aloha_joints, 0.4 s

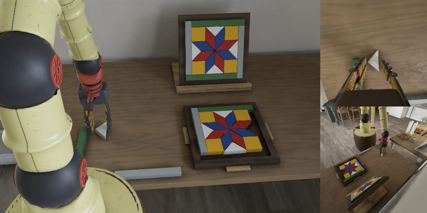R joints 3 8 45 106 0 22 0, 457 -23 46, 0 0 -100, -5 -100 0, 49. Torso joints 237. Base. Camera -317 -177 870, 72 -6 -70, -8 -100 0
[0.056, 0.136, 0.779, 1.846, 0.000, 0.382, -0.004, 0.37, 0.237, 0.000, 0.000, 0.000]

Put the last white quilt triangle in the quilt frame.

[0.055, 0.156, 0.794, 1.836, 0.001, 0.351, -0.005, 0.37, 0.237, 0.000, 0.000, 0.000]
